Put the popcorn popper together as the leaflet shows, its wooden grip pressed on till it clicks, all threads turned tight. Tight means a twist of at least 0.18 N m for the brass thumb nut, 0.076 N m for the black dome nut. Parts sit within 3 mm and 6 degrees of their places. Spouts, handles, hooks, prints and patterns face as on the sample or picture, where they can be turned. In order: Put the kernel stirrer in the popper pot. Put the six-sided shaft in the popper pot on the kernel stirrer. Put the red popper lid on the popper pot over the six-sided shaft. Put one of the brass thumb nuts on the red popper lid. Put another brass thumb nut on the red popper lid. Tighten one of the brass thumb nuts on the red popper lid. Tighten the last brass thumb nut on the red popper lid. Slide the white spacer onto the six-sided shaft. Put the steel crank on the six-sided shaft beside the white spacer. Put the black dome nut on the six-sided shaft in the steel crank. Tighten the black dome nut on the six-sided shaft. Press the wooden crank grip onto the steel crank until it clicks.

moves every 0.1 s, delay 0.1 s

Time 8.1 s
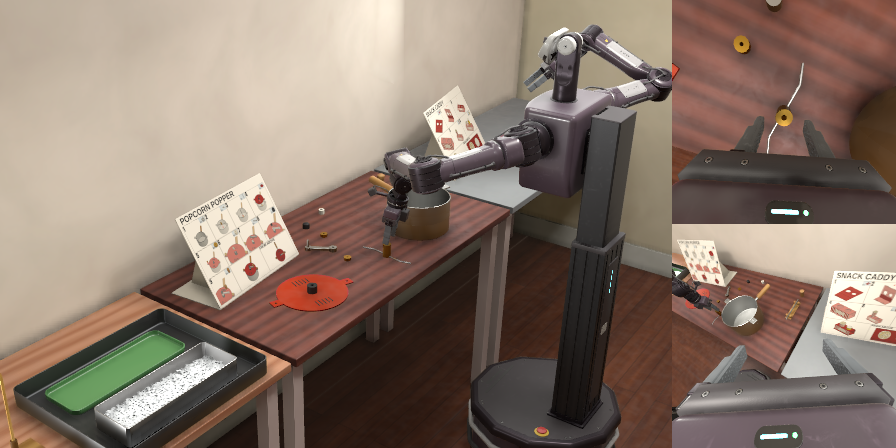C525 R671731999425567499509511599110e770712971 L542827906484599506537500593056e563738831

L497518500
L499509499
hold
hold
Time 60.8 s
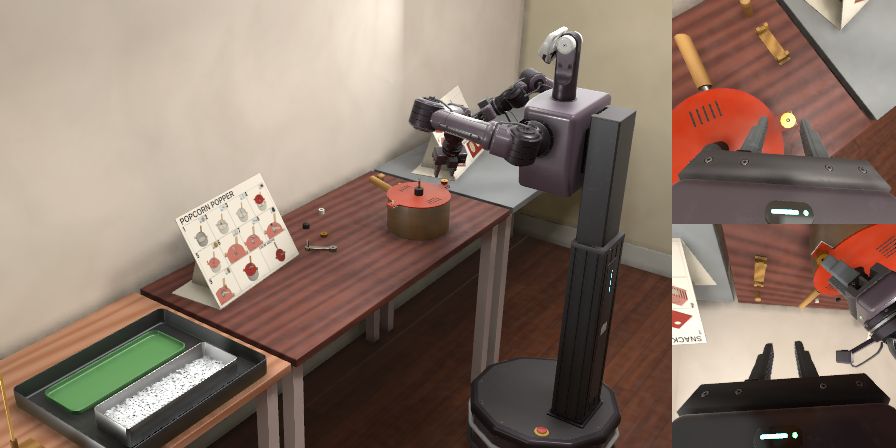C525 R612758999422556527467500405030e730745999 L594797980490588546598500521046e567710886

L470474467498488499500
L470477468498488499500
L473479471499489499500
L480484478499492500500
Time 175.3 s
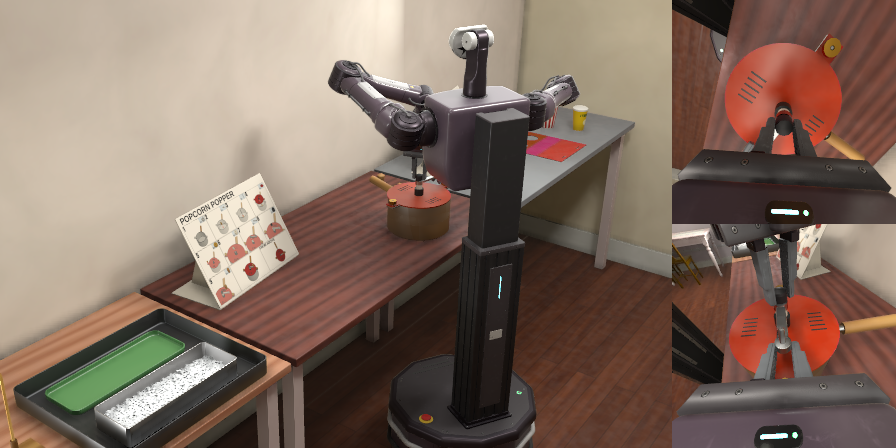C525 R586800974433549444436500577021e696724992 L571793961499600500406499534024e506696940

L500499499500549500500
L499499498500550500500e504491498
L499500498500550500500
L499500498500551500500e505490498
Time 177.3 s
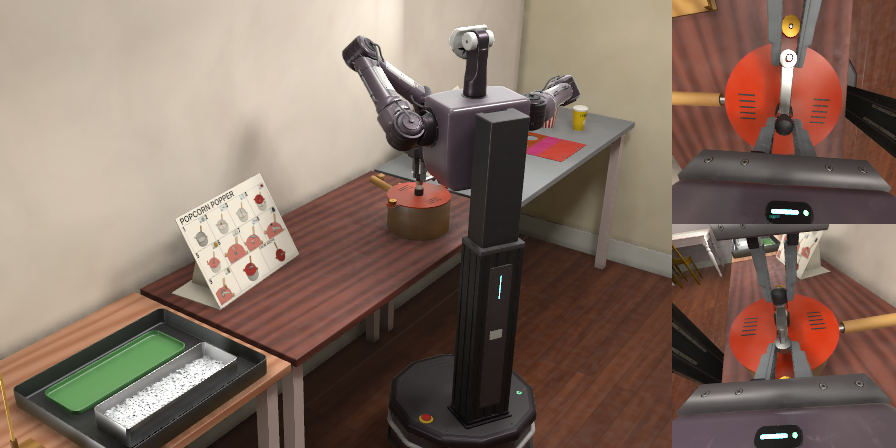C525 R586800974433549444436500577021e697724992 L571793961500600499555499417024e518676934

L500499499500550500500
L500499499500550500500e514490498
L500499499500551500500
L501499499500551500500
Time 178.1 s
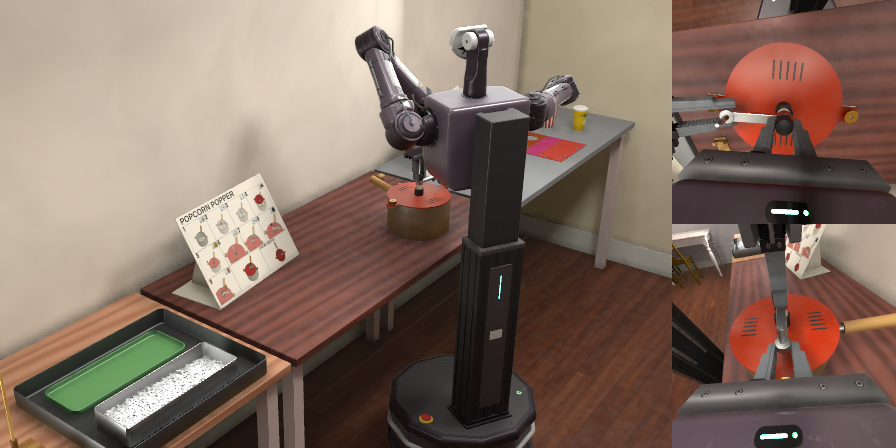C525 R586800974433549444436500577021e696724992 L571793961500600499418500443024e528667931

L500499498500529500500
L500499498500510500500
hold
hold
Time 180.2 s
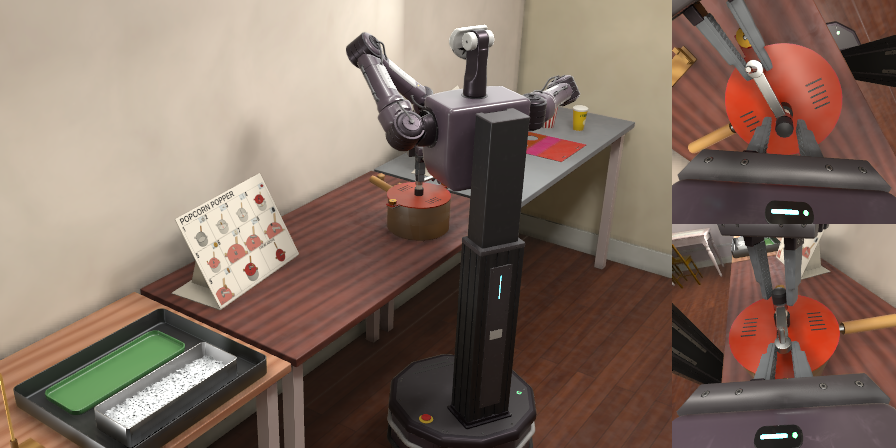C525 R586800974433549445436500577021e696724992 L571793961500600499525499403035e521674933

L499499499500450500500
L500500499500450500500
L500500499500449500500e494509503
L500499499500449501500
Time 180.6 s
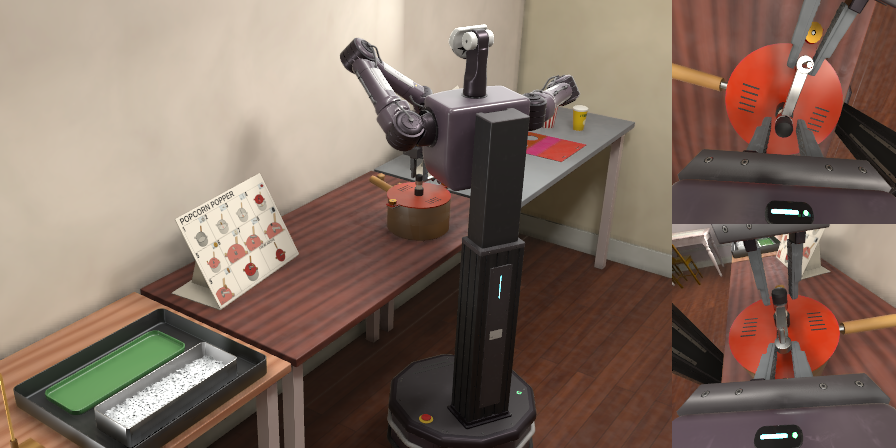C525 R586800974433549444436500577021e696724992 L571793961501600499586499449035e516678935

L500499498500450501500
L500500498501450500500
L499500499501449500500e493510503
L499499499500449500500
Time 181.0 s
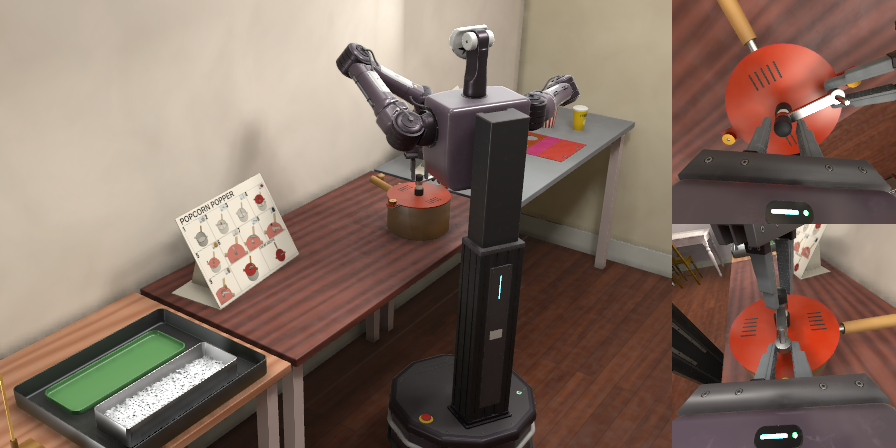C525 R586800974433549445436500577021e696724992 L571793961500600500597500523035e513683936

L500499499500450500500
L500500498500450500500e495509503
L499500498500449500500
L500500498500449500500
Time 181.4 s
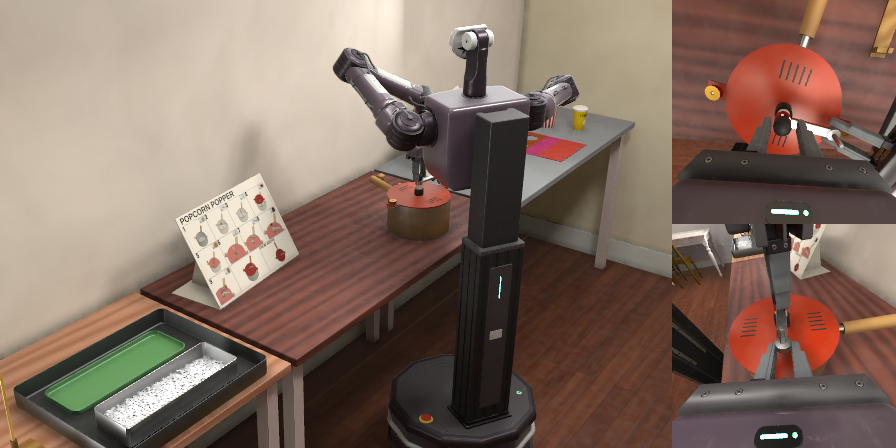C525 R586800974433549445436500577021e696724992 L571793961500600500554500584035e510686937

L500500499500450500500e497509503
L499499499500450501500
L499499499500449501500
L500500498500449500500e496510502
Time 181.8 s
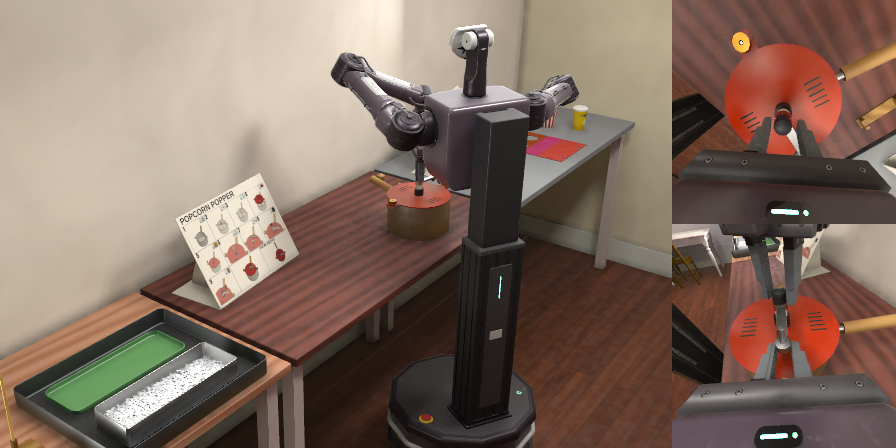C525 R586800974433549444436500577021e696724992 L571793961499600500479500598035e509690939

L500500498501450500500
L499499498500450500500
L499499499500449500500e497510502
L499500499500461500500
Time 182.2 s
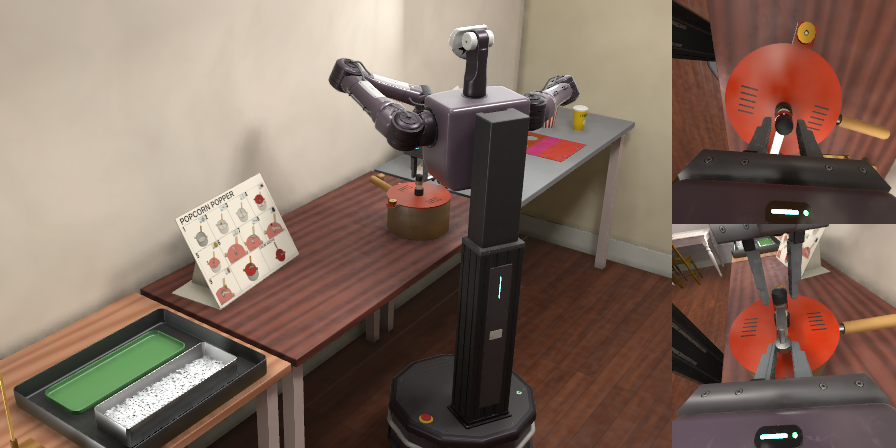C525 R586800974433549445436500577021e696724992 L571793961500600500417500556035e507695939

L500500499500482500500
hold
hold
L500499498501500500464
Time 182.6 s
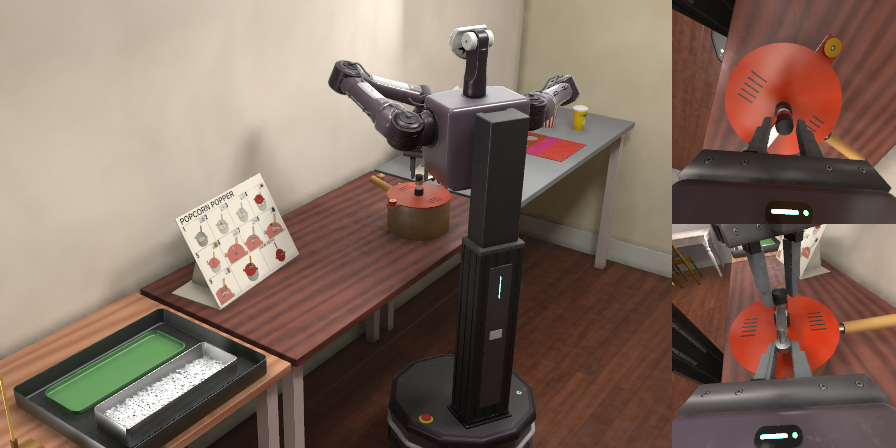C525 R586800974433549445436500577021e696724992 L571793961499600499405500532035e506697940

hold
L499499499500500500500
L499500499
hold
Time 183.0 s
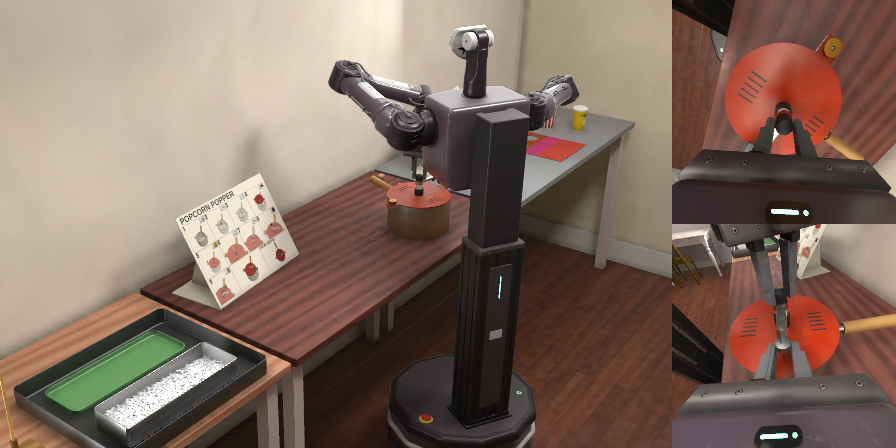C525 R586800974433549444436500577021e696724992 L571793961499600500405499532025e506697940

hold
L500500498500512500500
L500500498500532500500e502493499
L500500499500546500500
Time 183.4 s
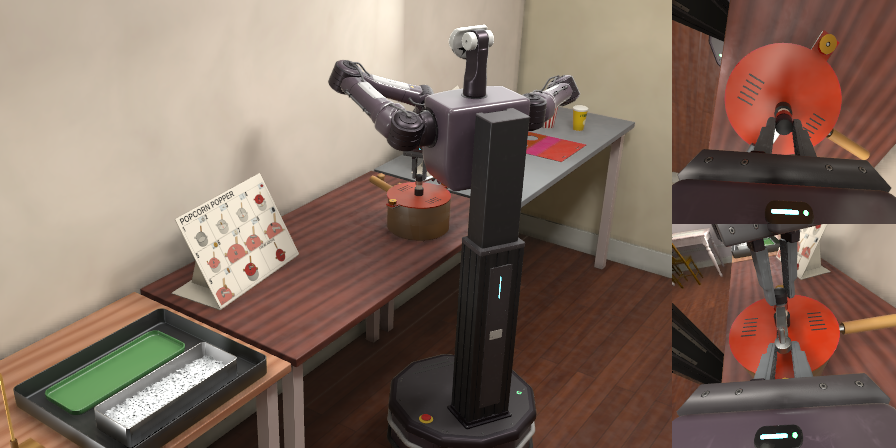C525 R586800974433549444436500577021e696724992 L571793961499600500411499545024e506697940

L500500499500550500500
L499500498500551500500e504492498
L499500498500551500500
L499500498499550500500e504490498
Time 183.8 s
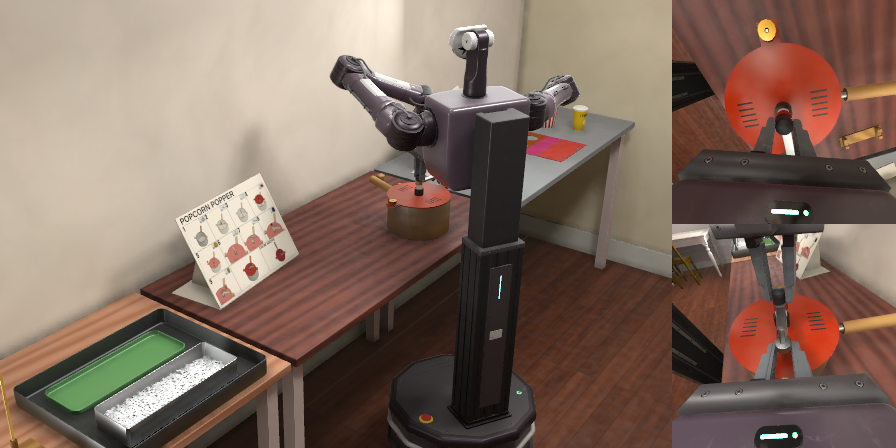C525 R586800974433549445436500577021e696724992 L571793961500600501467499594024e508693939

L499500499499550500500
L499500499500550500500
L499500499500551500500e506490498
L499500499499551501500
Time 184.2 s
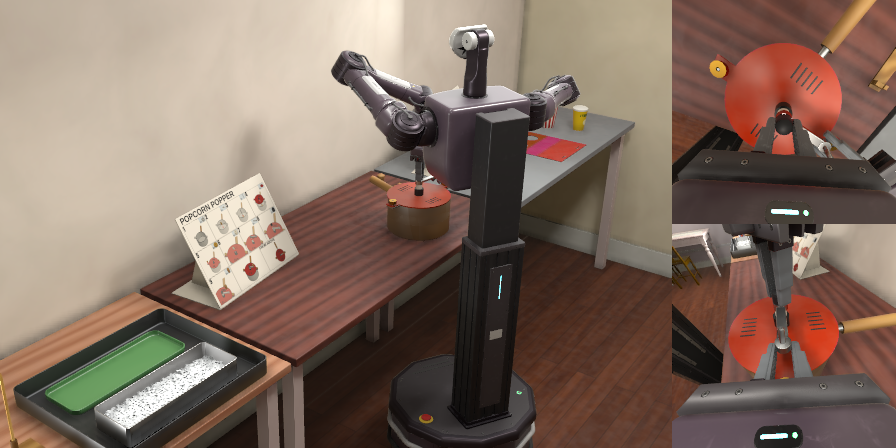C525 R586800974433549445437500577021e696724992 L571793961501600501542499591024e509689938

L499500499500550501500
L499500499500550501500e508490499
L499500499500551501500
L499500500500551501500
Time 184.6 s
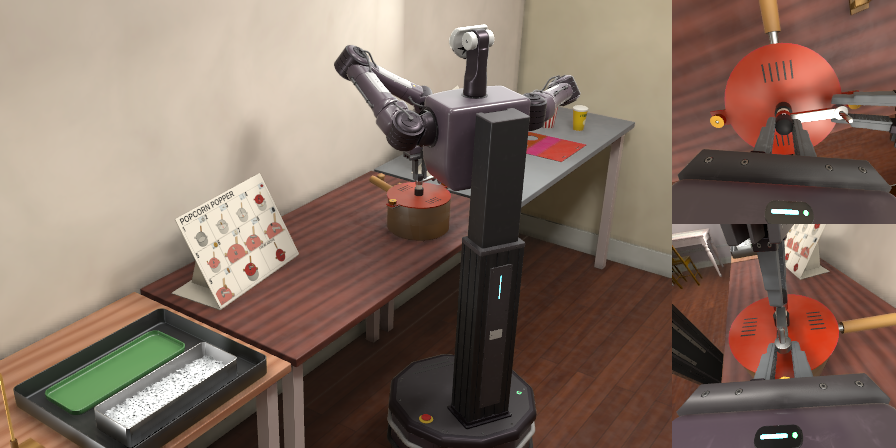C525 R586800974433549445437500577021e697724992 L571793960501600500593499536024e511684936

L499500500500550501500e511490499
L499500500500550501500
L500500500500551501500
L500500500501551501500e513489500
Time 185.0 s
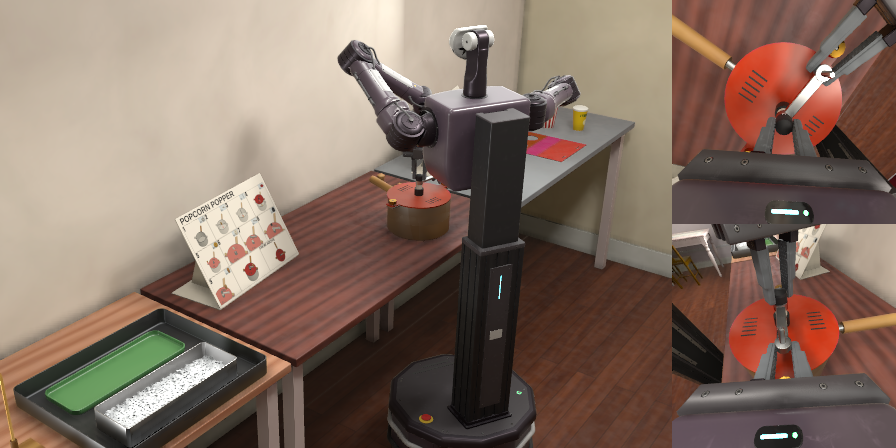C525 R586800974433549445436500577021e697724992 L571793960501600499592499461024e514680935

L500500500501551501500
L500500500501550500500
L500500500501550500500e513490498
L500500500501551500500
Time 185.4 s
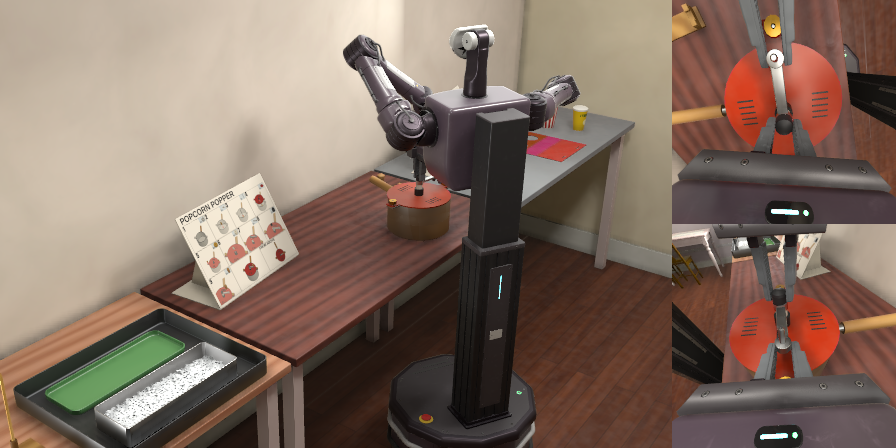C525 R586800974433549444436500577021e696724992 L571793960500600499539499408024e518676934

L501500500501551500500
L501500500500551500500
L501500500500551500500e514490498
L501500499500551500500
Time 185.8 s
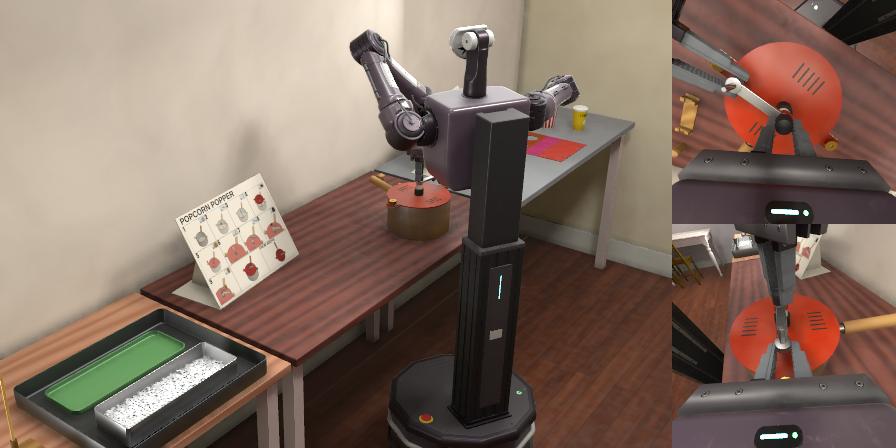C525 R586800974433549444436500577021e696724992 L571793961500600499463499407024e523671933

L501500499500551500500
L500500499500550499500
L500500498500550499500e515491496
L500500498500539500500
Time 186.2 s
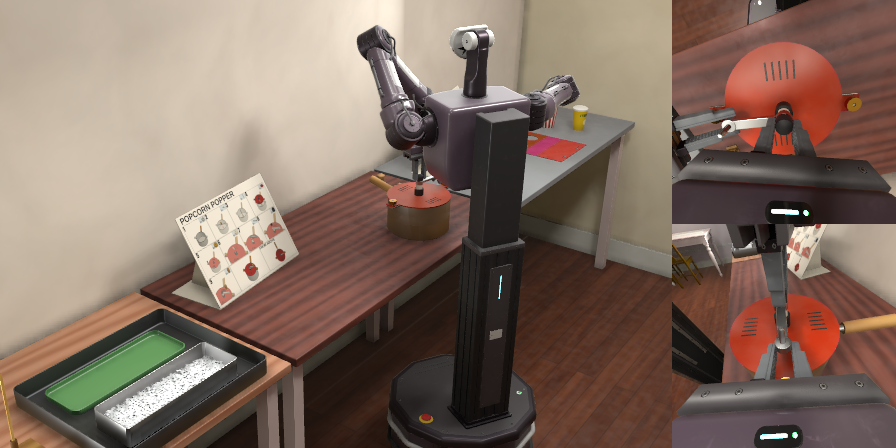C525 R586800974433549444436500577021e696724992 L571793961500600499413499451024e529667931

L500500498500519500500
hold
hold
L500500499500500500512
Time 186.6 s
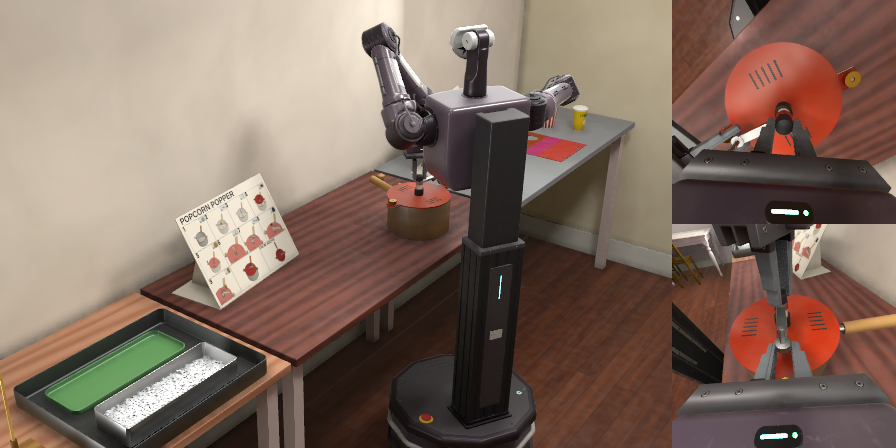C525 R586800974433549444436500577021e696724992 L571793961500600500401500485024e532665930

hold
hold
hold
hold
hold
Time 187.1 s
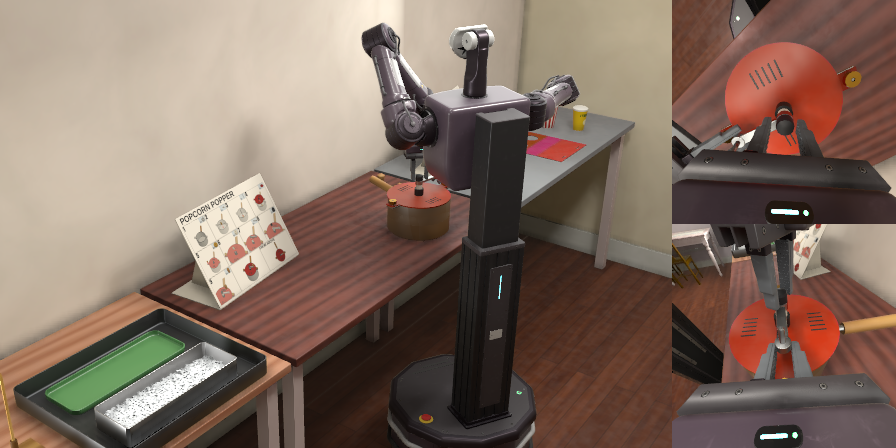C525 R586800974433549444436500577021e696724992 L571793961500600500401500485036e532665930

L499499498500496500500
L499499498500478500500
L500500498500459500500
L499500499500450500500
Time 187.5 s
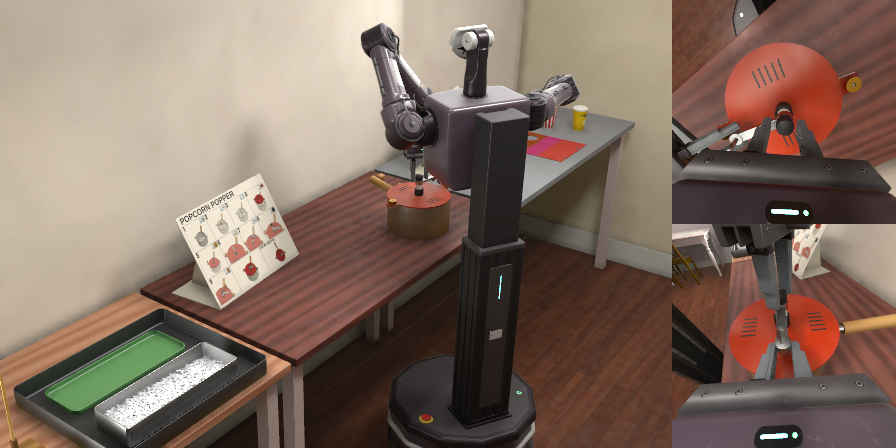C525 R586800974433549445436500577021e696724992 L571793961500600500404500470036e531666930

L499500499500448500500
L499499499500448500500e490509504
L500499498500448500500
L500500498500448501500
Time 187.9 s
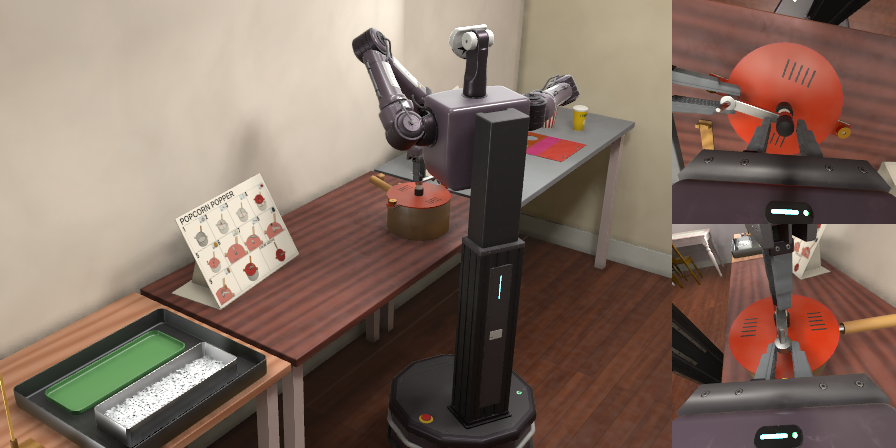C525 R586800974433549444436500577021e696724992 L571793961500600499453499412036e525670932

L500500499500448500500
L499499499501448500500
L499499499501449500500e492509503
L500500498500449500500
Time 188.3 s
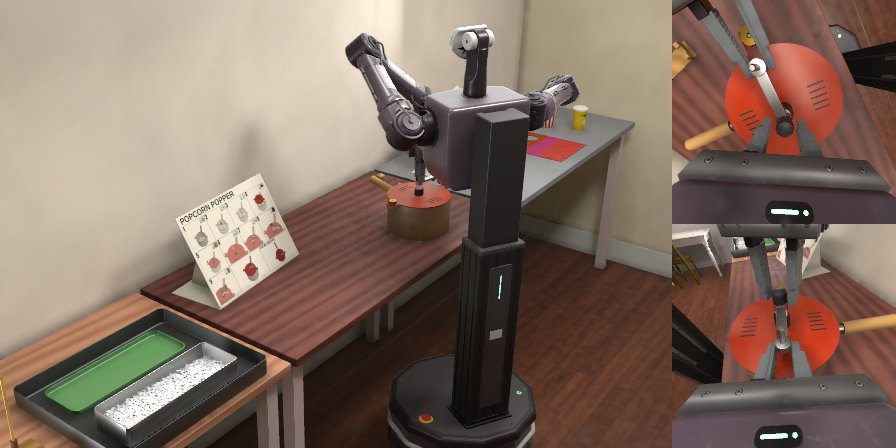C525 R586800974433549445436500577021e696724992 L571793961500600499530499405036e519675934

L500500498500448500500
L499500499500448500500
L500499499500448500500e494509503
L500499499500448501500
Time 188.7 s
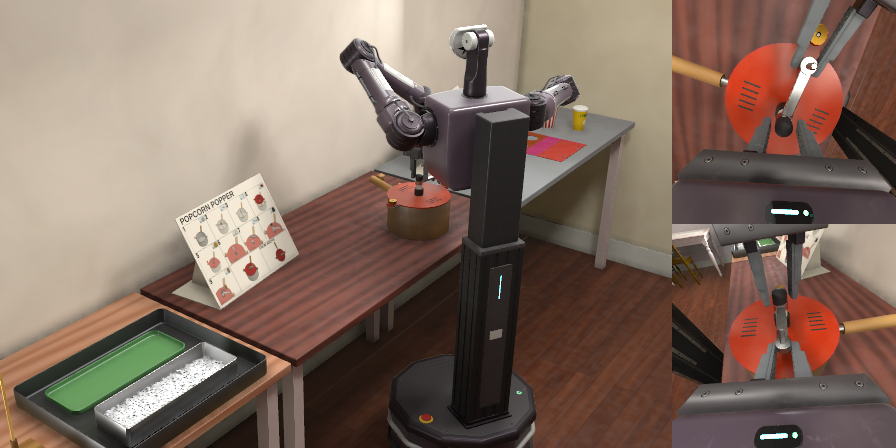C525 R586800974433549445436500577021e696724992 L571793961501600500589499454036e515679935

L500499499500449501500
L499500498500448500500
L499500498501448500500e493510502
L499500499501448500500
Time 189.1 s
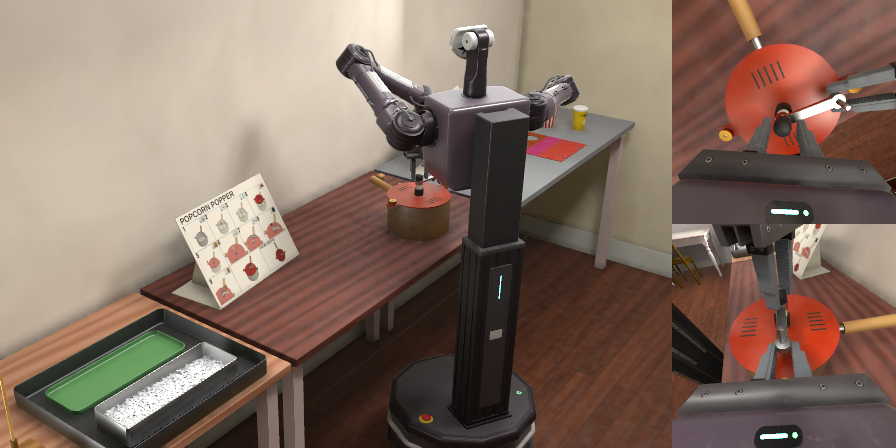C525 R586800974433549445436500577021e696724992 L571793961500600499595500531036e512684937

L500500499500449500500
L500500498500448500500e496509503
L500499498500448500500
L499499499500449500500
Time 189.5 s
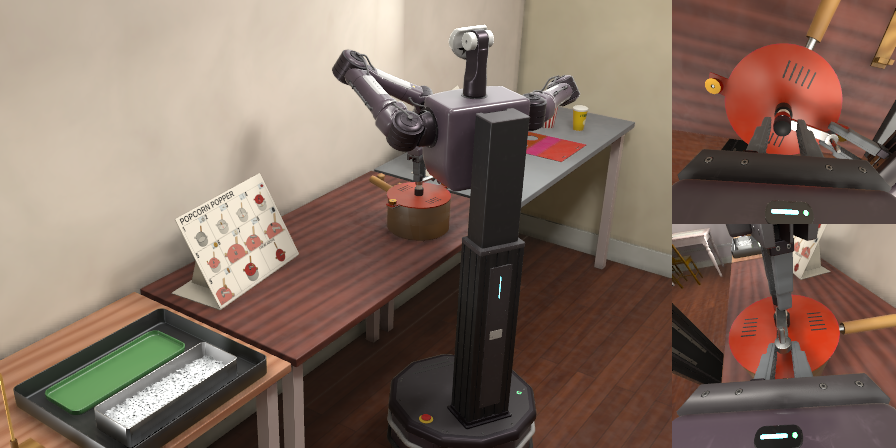C525 R586800974433549444436500577021e696724992 L571793961500600500545500589036e510688938

L499500499500448500500e496509503
L499500498500448501500
L500499498500452500500
L500499499500470500500
